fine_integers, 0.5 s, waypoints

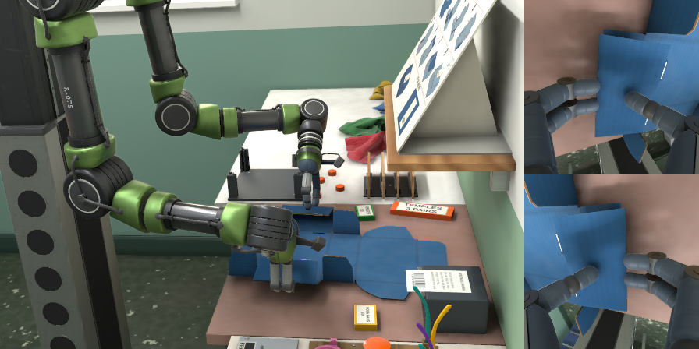R 421 -153 47, 1 34 -94, -4 -94 -34, 26, tips 0 -23 131, 12 21 131, -12 20 131. L 437 167 46, -1 -34 -94, -3 -94 34, 26, tips 0 23 131, 12 -20 131, -12 -20 131. Base. Camera 599 -1331 776, -17 91 -39, 99 15 -7
42146,-15296,4665,-27907,537,-67,2616,0,-2282,13052,1152,2057,13086,-1152,2031,13076,43704,16699,4584,27899,-450,-74,2616,0,2279,13063,1152,-2045,13105,-1151,-2049,13092,0,0,0

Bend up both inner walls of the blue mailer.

41565,-11475,11148,-28330,514,-28,2276,0,-2165,12959,1152,1878,13015,-1152,1923,13072,43689,12819,10960,28389,-508,7,2372,0,2188,12964,1152,-1840,12994,-1152,-1949,13060,17,-11,-1
